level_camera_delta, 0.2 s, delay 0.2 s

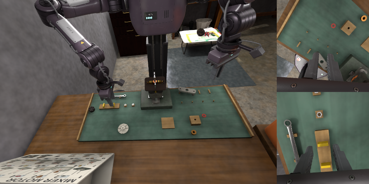R -217 557 457, 0 100 0, -6 0 -100, 38. L 267 394 415, 0 100 0, -86 0 -50, 16. Base. Camera 623, -9 74 67, 99 13 0

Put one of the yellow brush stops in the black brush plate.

R500507501500498500500 L506499498500504500500 B500500500
